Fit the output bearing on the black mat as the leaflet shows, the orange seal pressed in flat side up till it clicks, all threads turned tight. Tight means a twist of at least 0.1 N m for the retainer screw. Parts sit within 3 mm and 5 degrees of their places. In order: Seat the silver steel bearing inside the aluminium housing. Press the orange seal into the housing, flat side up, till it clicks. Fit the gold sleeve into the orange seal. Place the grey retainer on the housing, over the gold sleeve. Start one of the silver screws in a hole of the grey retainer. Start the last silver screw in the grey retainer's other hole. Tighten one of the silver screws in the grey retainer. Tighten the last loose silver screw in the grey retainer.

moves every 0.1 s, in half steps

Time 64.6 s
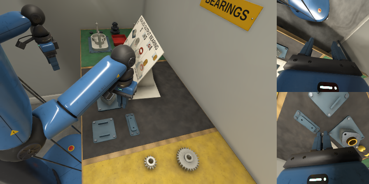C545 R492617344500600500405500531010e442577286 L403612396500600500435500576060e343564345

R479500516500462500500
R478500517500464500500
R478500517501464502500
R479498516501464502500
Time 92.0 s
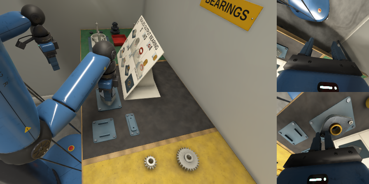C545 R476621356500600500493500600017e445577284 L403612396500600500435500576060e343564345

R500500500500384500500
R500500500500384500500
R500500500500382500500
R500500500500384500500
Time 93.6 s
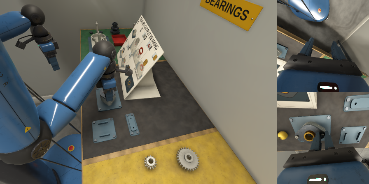C545 R476621356500600500550500413017e445577284 L403612396500600500435500576060e343564345

R500500500500392500484
R500500500500434500500
R500500500500478500500
R500498500500496500500
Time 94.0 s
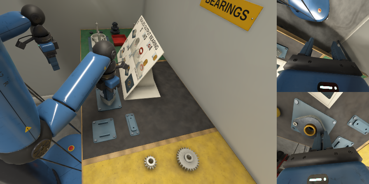C545 R476621356500600500580500441010e445577284 L403612396500600500435500576060e343564345

hold
hold
R502498499500508500500
R502498499500548500500
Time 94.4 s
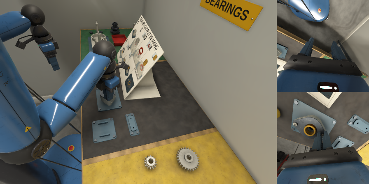C545 R476621356499600500576500435010e445577284 L403612396500600500435500576060e343564345

R502500499500588500500
R502498499500606500500
R502498499499608498500
R502498499499610498500
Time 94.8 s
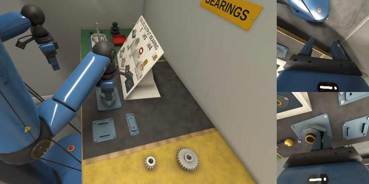C545 R476621357500600500507500400010e445577284 L403612396500600500435500576060e343564345

R502500499500610500500
R502500499500608500500
R502500499499608498500
R502500499499610498500
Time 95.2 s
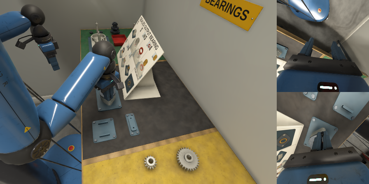C545 R476621357500600500431500428010e445577284 L403612396500600500435500576060e343564345

R502498499500610500500
R502498499500608500500
R502500499500608500500
R500500497500610500500
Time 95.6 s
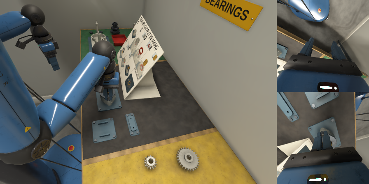C545 R476621357500600500400500503010e445577284 L403612396500600500435500576060e343564345

R500500497500610500500
R500500497498608501500
R500498497498608501500
R500498497500610500500
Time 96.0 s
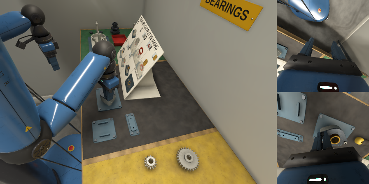C545 R476621357500600500435500576010e445577284 L403612396500600500435500576060e343564345

R500500497500610500500
R500498497500608500500
R500498497500610500500
R502498499500610500500
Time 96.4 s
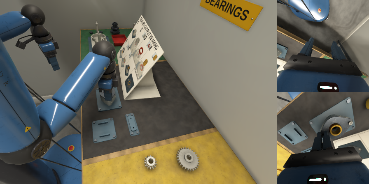C545 R476621356500600500513500599010e445577284 L403612396500600500435500576060e343564345

R502498499500608500500
R500498497500608500500
R500500497500610500500
R500498497500610500500
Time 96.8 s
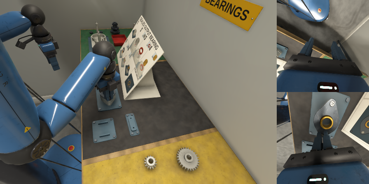C545 R476621356500600500582500557010e445577284 L403612396500600500435500576060e343564345

R502498499500610500500
R502498499498608501500
R502498499498600501510
R502498499499562498507
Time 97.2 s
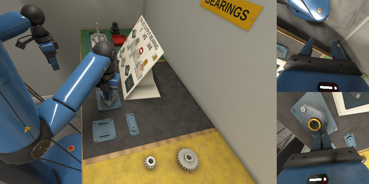C545 R476622356499600500599501485010e445577284 L403612396500600500435500576060e343564345

R502498499499522498500
hold
hold
hold
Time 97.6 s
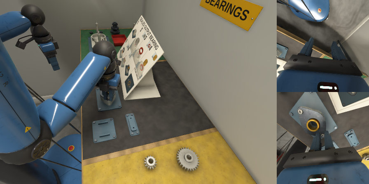C545 R476621356500600500598500481017e445577284 L403612396500600500435500576060e343564345

hold
hold
R498498501500450500500
R500494500500400500500
R500492500500386500500
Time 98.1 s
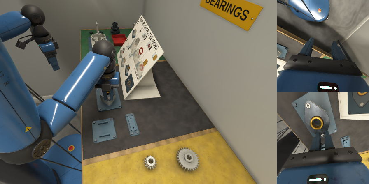C545 R476621356500600500598500519017e445577284 L403612396500600500435500576060e343564345

R500494500500386500484
R500496500500388500500
R500498500500390500500
R500500500500392500500
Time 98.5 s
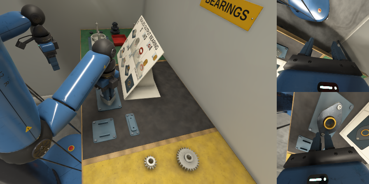C545 R476620356500600500550500587010e445577285 L403612396500600500435500576060e343564345

R500500500500394500500
R500500500498394501500
R500500500498394501500
R500498500500394500500
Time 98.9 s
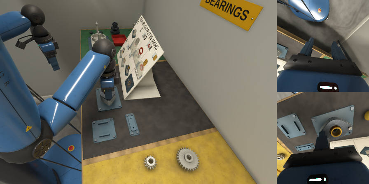C545 R476620356500600499470500596000e445577285 L403612396500600500435500576060e343564345

R500498500500392500500
R500500500500392500500
R500500500500394500500
R499500498500394500500
